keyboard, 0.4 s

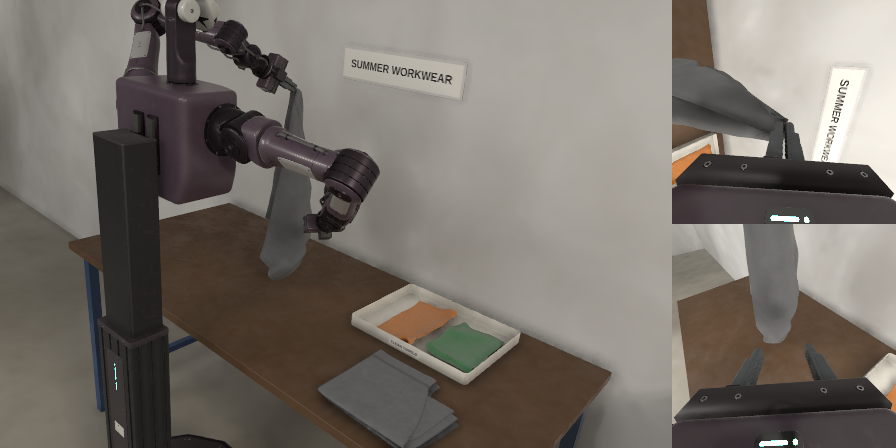R -9 645 1599, -22 53 82, 96 0 26, 60. L -120 274 1870, 60 47 65, 32 -88 34, 3. Base. Camera 1757, 3 36 93, 100 -8 0

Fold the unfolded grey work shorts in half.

R> a3 r2 w4 L> a4 w5 i3 e2 j3 z2
